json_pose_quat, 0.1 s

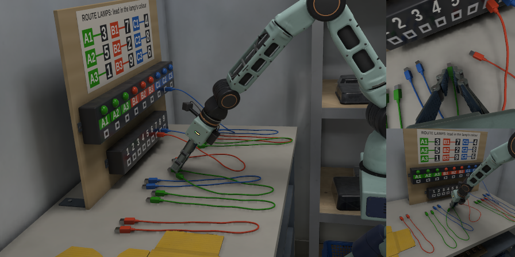R 627 55 29, 59 -4 -81, -7 -100 0, 14. Base. Camera 145 1249 570, 32 -89 -32, -95 -31 -7
{"arm": {"position": [0.627, 0.055, 0.029], "rotation": [0.011, 0.950, -0.033, 0.309], "gripper": 0.014}, "base": [0.000, 0.000, 0.000]}

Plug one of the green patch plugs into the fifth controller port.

{"arm": {"position": [0.627, 0.055, 0.032], "gripper": 0.000}}
